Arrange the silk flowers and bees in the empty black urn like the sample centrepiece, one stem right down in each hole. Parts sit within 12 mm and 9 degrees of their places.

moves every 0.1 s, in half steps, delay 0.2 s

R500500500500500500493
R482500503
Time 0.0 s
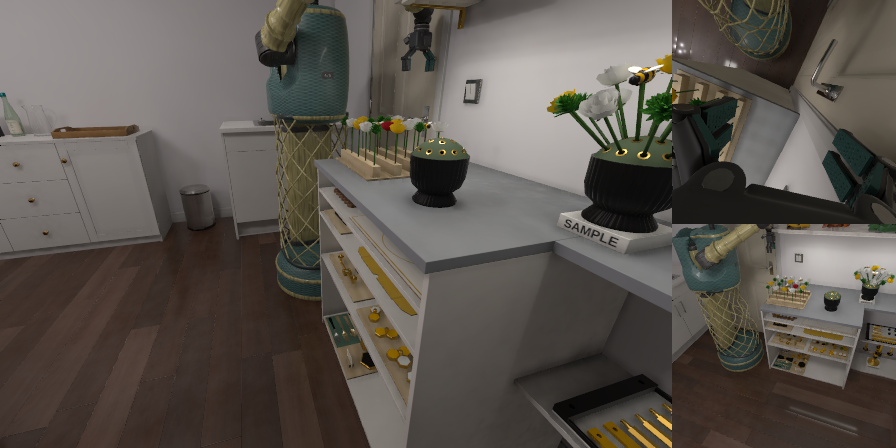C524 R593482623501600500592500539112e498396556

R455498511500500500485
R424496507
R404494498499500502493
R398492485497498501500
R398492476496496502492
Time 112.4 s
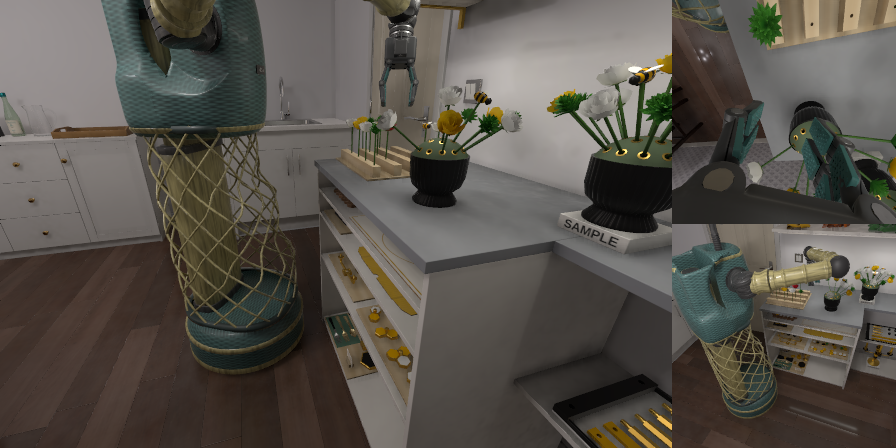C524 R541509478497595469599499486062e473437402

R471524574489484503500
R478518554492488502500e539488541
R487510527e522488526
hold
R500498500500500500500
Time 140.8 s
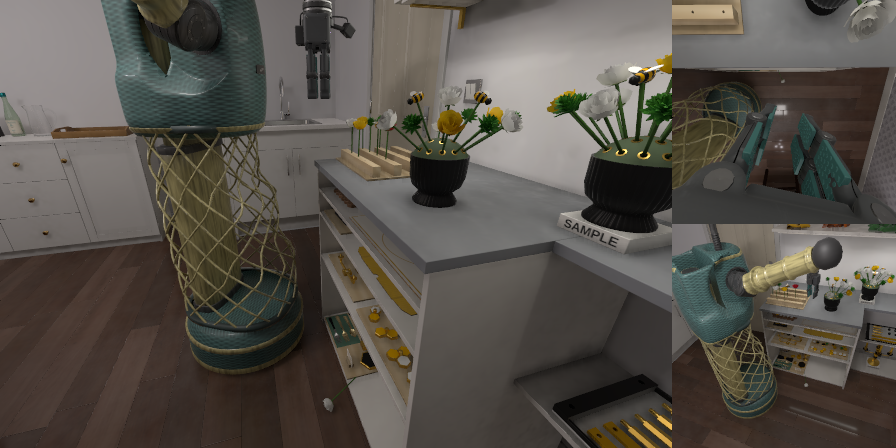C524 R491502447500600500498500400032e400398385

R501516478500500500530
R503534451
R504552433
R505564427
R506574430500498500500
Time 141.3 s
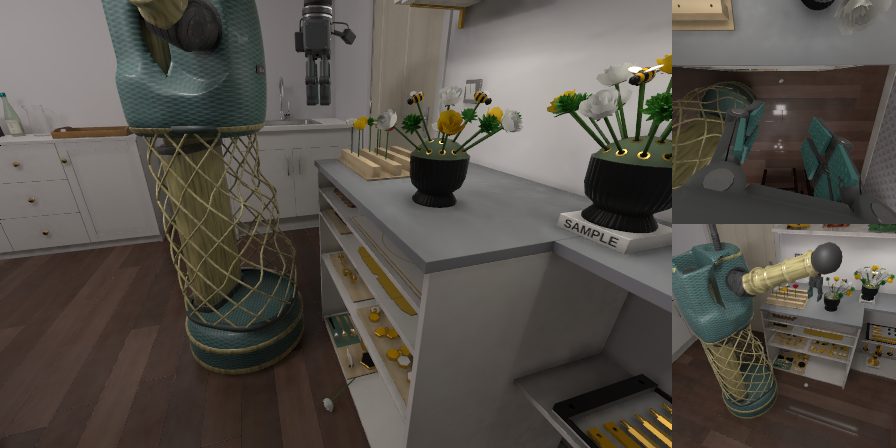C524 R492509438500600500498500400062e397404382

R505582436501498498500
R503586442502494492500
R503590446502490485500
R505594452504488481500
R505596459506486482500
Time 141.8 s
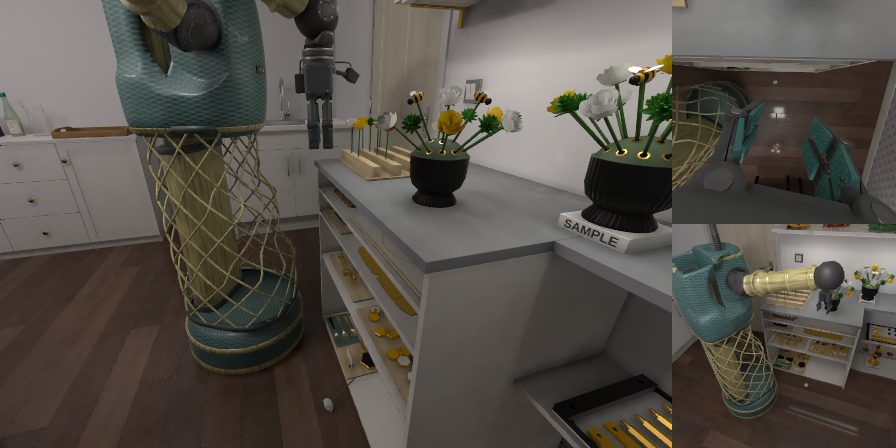C524 R493532420505600502502502400062e392420376

R506596466506486482500
R503600471504486481500
R502602476504486481500
R502602480506488482500
R503598488506488482500e525528496
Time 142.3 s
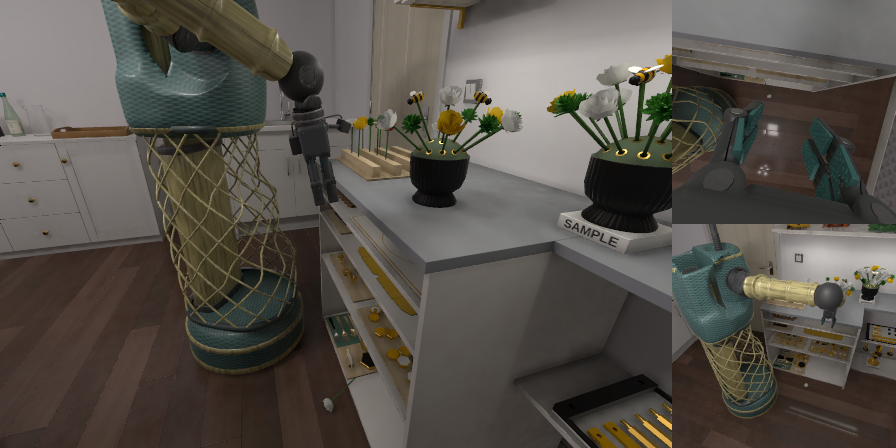C524 R494559411519598509516506402062e388436373

R502592492506488482500e536518498
R502588497505488484500
R501588498505490484500
R500588500505490484500
R497588505505490484500
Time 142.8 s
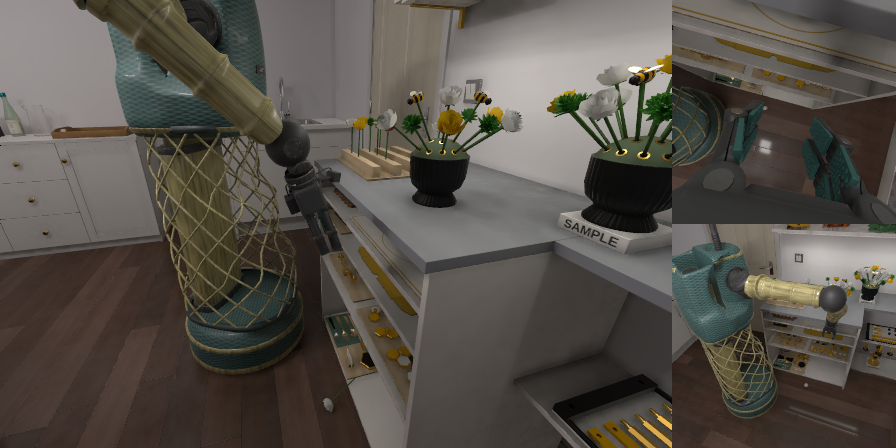C524 R494585408531593517528508404062e399442372

R499586509505490484500
R498586511505488484500
R499582513505488484500
R499582518505490484500
R493584519506490485500e553562512
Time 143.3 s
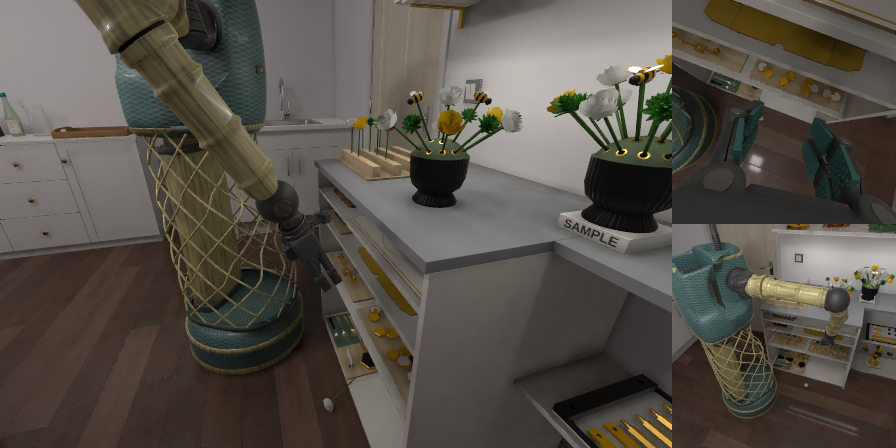C524 R494609410541588525539507408062e415454373

R493588519506490485500e588554523
R500594528505488484500e585570528
R494596534505488484500e562588529
R490596538504488481500
R489596540506488482500
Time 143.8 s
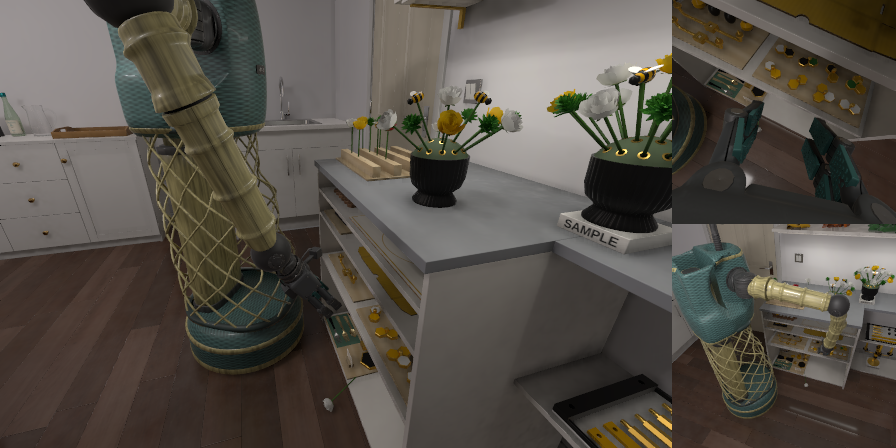C524 R492635416550580535550506414062e433473379

R487596543505488484500
R489594551505488484500
R486590557505488484500
R485586558504490486500
R483586562
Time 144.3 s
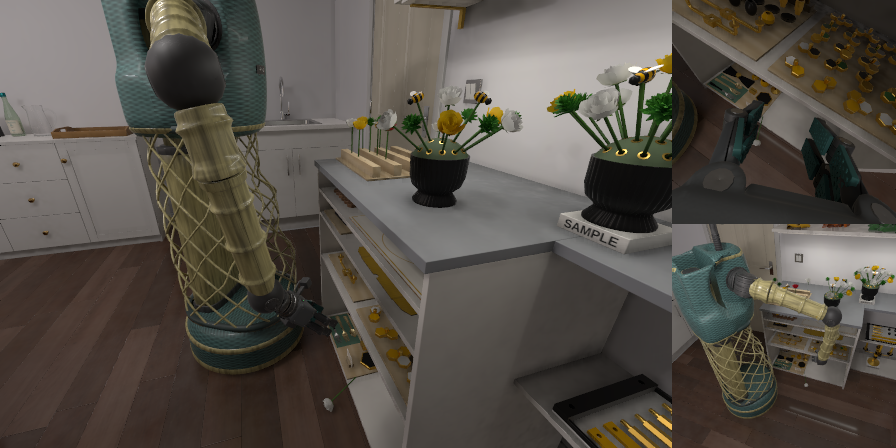C524 R489658427556570544560502420062e440496388

R483580562
R485562554
R488544541
R492522521500500500500
hold
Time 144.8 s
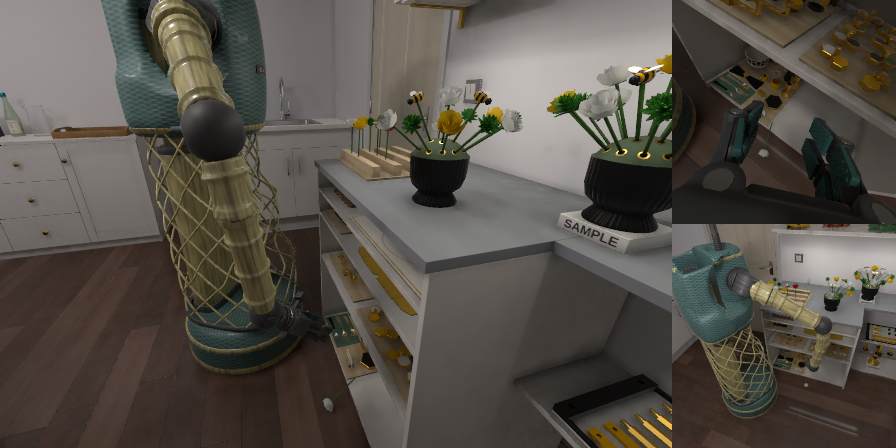C524 R485679442558567547563501422062e443520400

hold
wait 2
R500504500
R500510500e505510503
R501518503e504518500
R502526501e501526498
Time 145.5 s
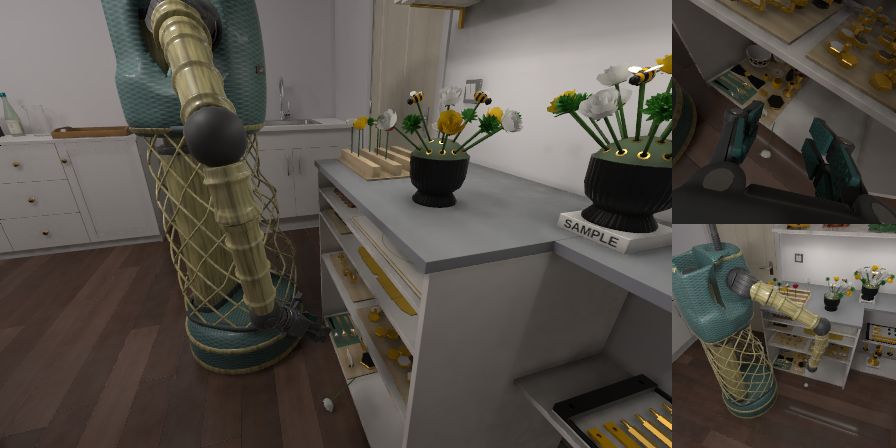C524 R484681443558567547563501422062e443524403

R500532500e501532498
R498538499e500538500
R499544502e501544503
R499550502e500550507
R500548500e500548504
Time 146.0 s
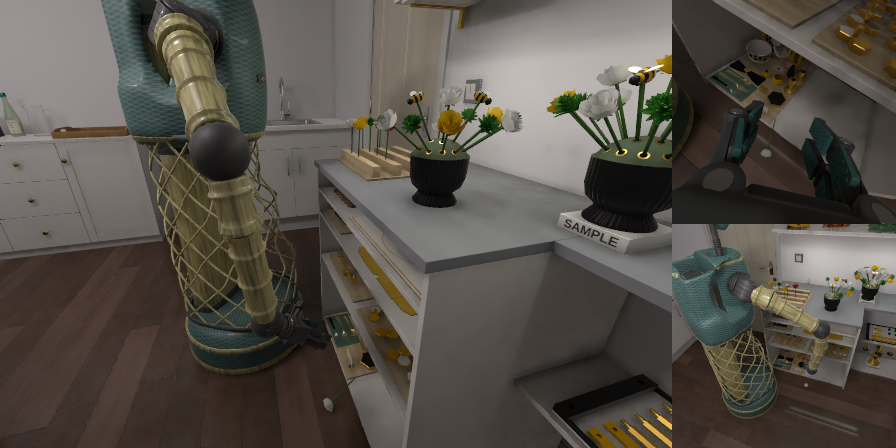C524 R484690443558567547563501422062e444534403

R500544500e499544502
R502540501e500540500
R502538501e500540500
R502536501e501536498
R500538500e501538498
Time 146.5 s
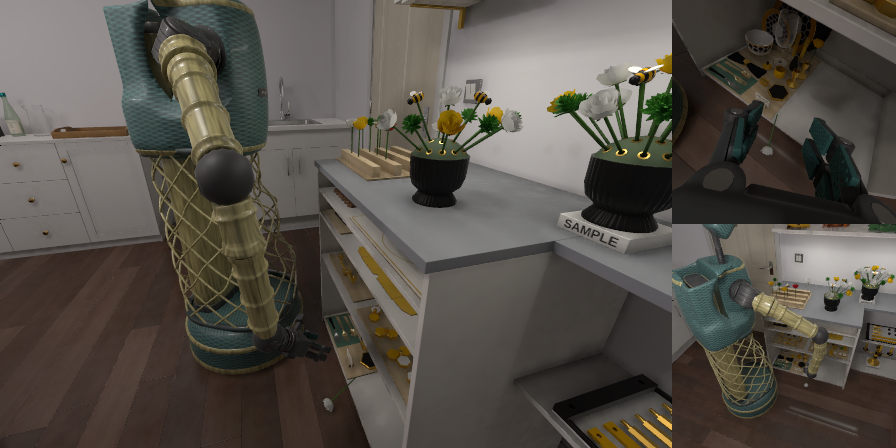C524 R484702443557567547563501422062e443544404

R500542500e500542500
R500540500e498540499
R500536500e499538497
R500540500e500540500
R499540502e500540500
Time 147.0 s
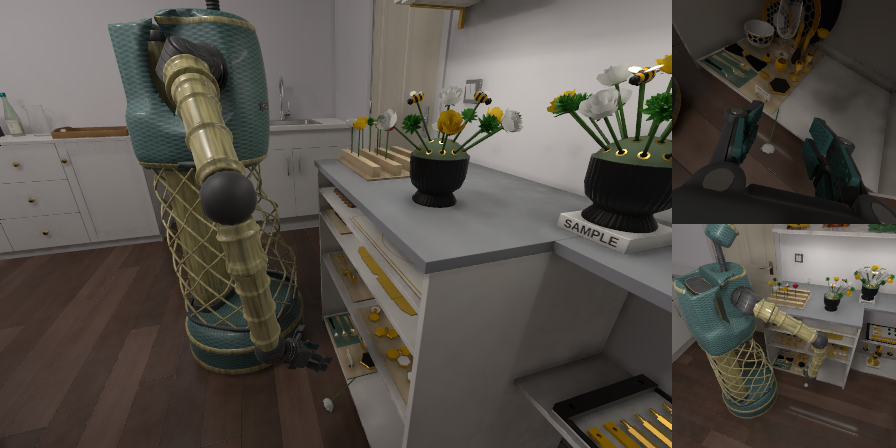C524 R484713444557567547563501422062e443555404

R499542502e502542501
R500540500e500542500
R500538500e498540499
R500536500e498538499
R500538500e500538500
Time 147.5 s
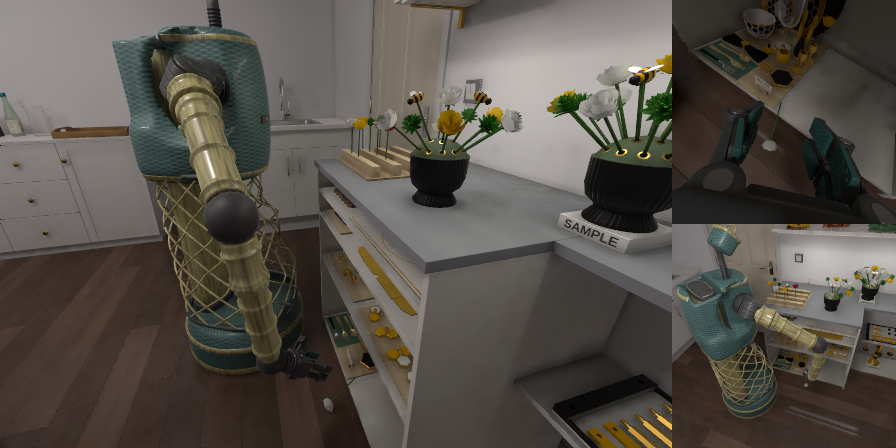C524 R484725444558567547563501422062e443568404

R500536500e501538498
R500540500e500540500
R500540500e500540500
R500540500e500540500
R502540501e500540500
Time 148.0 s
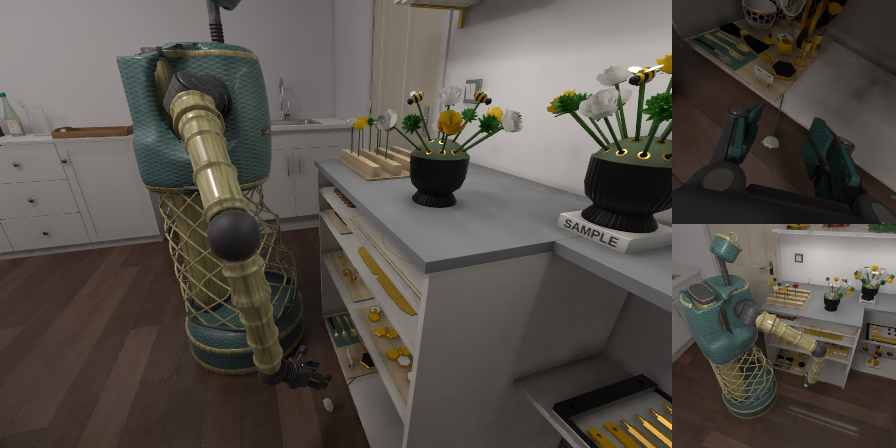C524 R484736443557567547563501422062e443579404

R500540500e500542500
R500540500e500540500
R500538500e501538498
R500540500e500542500
R500542500e500542500
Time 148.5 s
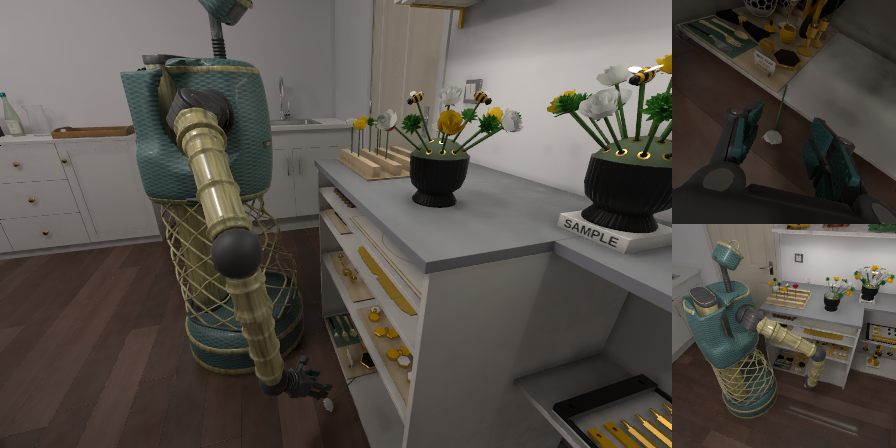C524 R484747444558567547563501422062e444590404

R499542502e500542500
R499540502e500542500
R500540500e500540500
R501536498e499536497
R500530500e500532493
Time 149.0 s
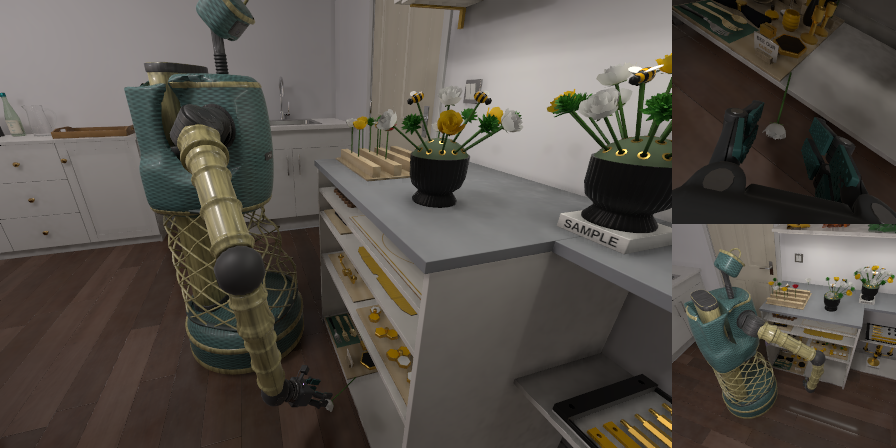C524 R484758444558567547563501422062e444600404

R500522500e500522493
R500514500e499514497
hold
hold
R504512505506500490500
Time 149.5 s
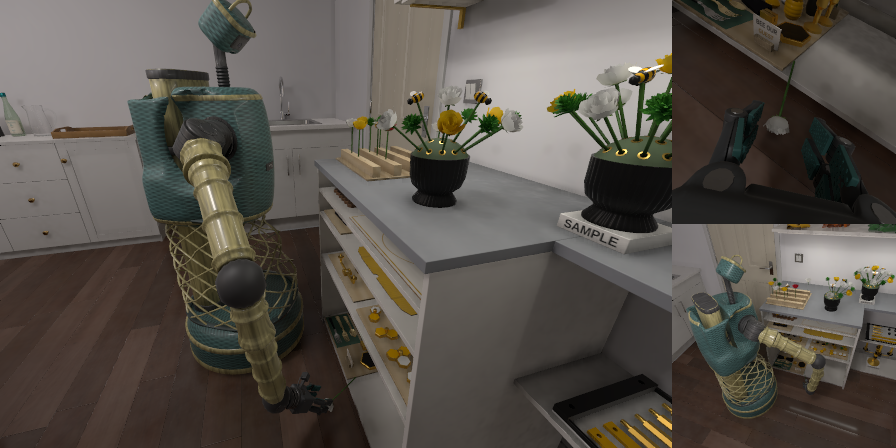C524 R484765444558567547563501422062e443607403

R508524509514500480500
R509532512519500474500
R511530513519500474500
R510530515516500479500
R514530512511502485500
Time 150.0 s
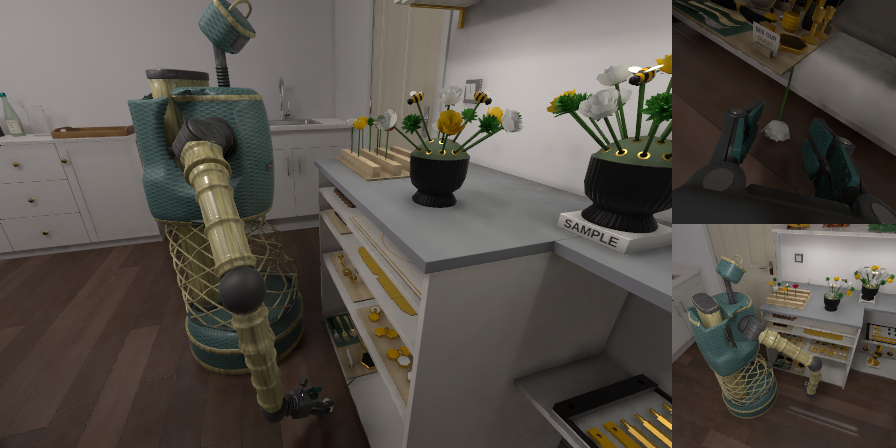C524 R486770446566552554564500423062e440622413

R515532513
R517534514
R519534515500500500500
R517530514
R509518508
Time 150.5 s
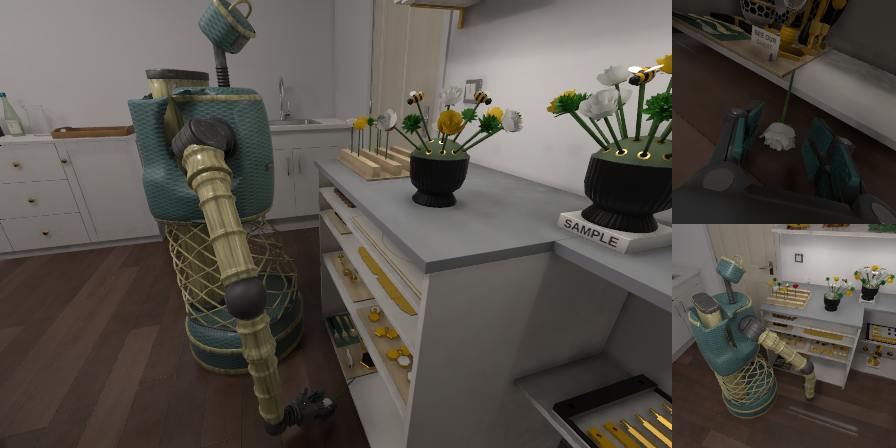C524 R490779449570542557563500423062e438636426

hold
hold
R498500499500502500470
hold
R499500502
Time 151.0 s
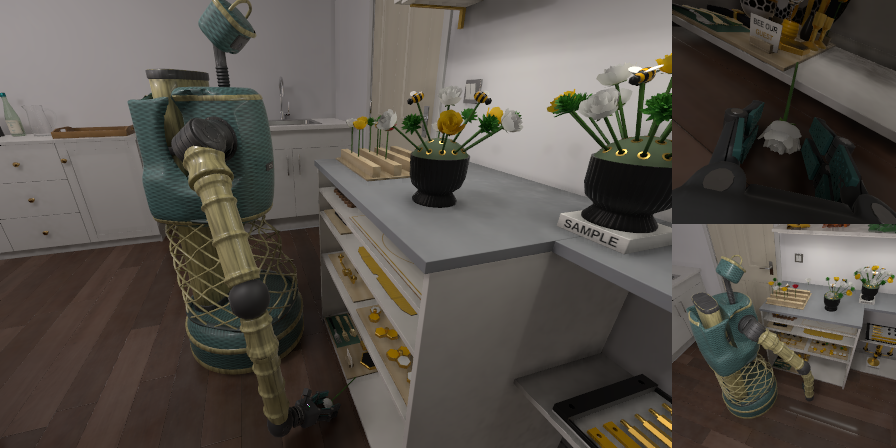C524 R492782451570542558564500423062e438639430

hold
hold
hold
hold
hold
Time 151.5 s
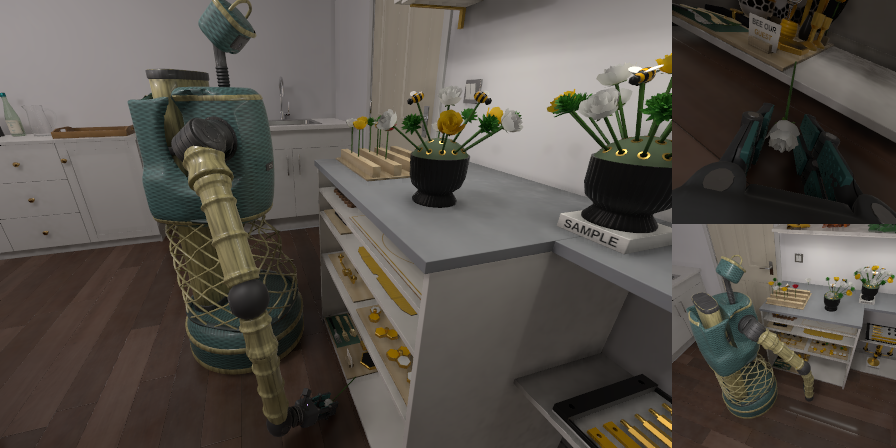C524 R492782450571542557563500422036e437638429

hold
R488490493
R478476483
R472466472
R470462471499498502500
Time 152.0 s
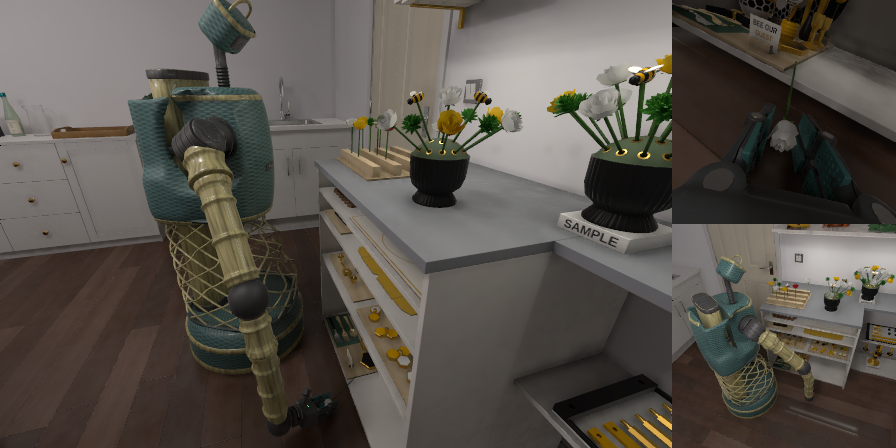C524 R490780449571542557563500422033e437636425

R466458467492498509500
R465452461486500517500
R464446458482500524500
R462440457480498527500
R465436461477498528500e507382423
